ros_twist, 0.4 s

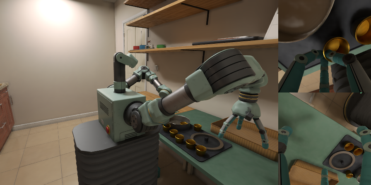R 368 -451 235, 0 0 -100, 0 100 0, 142, tips 0 -82 147, 71 41 147, -71 41 147. L 405 66 58, 0 0 -100, 1 -100 0, 0, tips 0 9 147, 6 -4 146, -6 -4 145. Base. Camera -269 -699 546, 49 84 -24, 86 -51 1

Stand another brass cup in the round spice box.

right_twist: {linear: {x: 0.000, y: 0.000, z: 0.000}, angular: {x: 0.00, y: 0.00, z: 0.00}}
right_gripper: {position: 0.142}
right_thumb: {thumb_x: 0.000, thumb_y: 0.000, thumb_z: 0.000}
right_index: {index_x: 0.000, index_y: 0.000, index_z: 0.000}
right_middle: {middle_x: 0.000, middle_y: 0.000, middle_z: 0.000}
left_twist: {linear: {x: 0.000, y: 0.001, z: 0.110}, angular: {x: 0.00, y: 0.00, z: 0.00}}
left_gripper: {position: 0.000}
left_thumb: {thumb_x: 0.000, thumb_y: 0.000, thumb_z: 0.000}
left_index: {index_x: 0.000, index_y: 0.000, index_z: 0.000}
left_middle: {middle_x: 0.000, middle_y: 0.000, middle_z: 0.000}
cmd_vel: {linear: {x: 0.000, y: 0.000}, angular: {z: 0.000}}
